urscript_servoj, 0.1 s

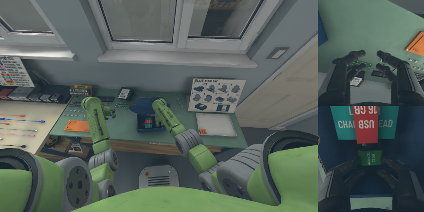R joints -22 -3 61 21 28 -94 49, 495 -33 30, 0 0 -100, 100 2 0, 44, tips 18 -30 147, 18 30 147, -18 22 145, -18 -23 146. L joints 20 -12 49 70 40 -113 -63, 518 346 141, 26 4 -97, -17 99 -1, 26, tips 18 21 147, 18 -21 147, -18 -21 147, -18 21 146. Torso joints 819. Base. Camera 104 -3 854, 56 -4 -83, -6 -100 0
servoj([-0.3791, -0.0540, 1.0593, 0.3665, 0.4868, -1.6346, 0.8540]) # right
rq_move(166) # right
set_thumb([0.018, -0.030, 0.147]) # right
set_index([0.018, 0.030, 0.147]) # right
set_middle([-0.018, 0.022, 0.145]) # right
set_ring([-0.018, -0.023, 0.146]) # right
servoj([0.3552, -0.2119, 0.8582, 1.2279, 0.7006, -1.9750, -1.0959]) # left
rq_move(203) # left
set_thumb([0.018, 0.021, 0.147]) # left
set_index([0.018, -0.021, 0.147]) # left
set_middle([-0.018, -0.021, 0.147]) # left
set_ring([-0.018, 0.021, 0.146]) # left
set_torso([0.819])
set_base([0.000, 0.000, 0.0000])

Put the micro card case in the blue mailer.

servoj([-0.3741, -0.0257, 1.0387, 0.3547, 0.4843, -1.6306, 0.8481]) # right
rq_move(196) # right
set_thumb([0.018, -0.026, 0.146]) # right
set_index([0.018, 0.026, 0.146]) # right
set_middle([-0.018, 0.026, 0.146]) # right
set_ring([-0.018, -0.027, 0.146]) # right
servoj([0.3560, -0.2154, 0.8602, 1.2312, 0.7019, -1.9765, -1.0957]) # left
set_index([0.018, -0.021, 0.146]) # left
set_base([-0.003, 0.000, 0.0000])
